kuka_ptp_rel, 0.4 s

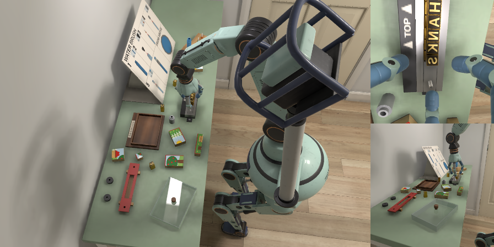R joints 11 9 118 -9 47 -168, 353 -111 72, -10 -13 -99, -95 30 6, 54, tips 0 -39 146, 29 17 147, -28 16 146. Torso joints 187. Base. Camera 90 792 1243, 17 -54 -82, -95 -30 0

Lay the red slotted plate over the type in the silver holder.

PTP_REL {A1 -5.76, A2 -11.76, A3 8.55, A4 4.78, A5 -12.21, A6 -0.81}
GRIP(81.4)
SET_thumb({thumb_x 0.0, thumb_y 2.5, thumb_z 0.3})
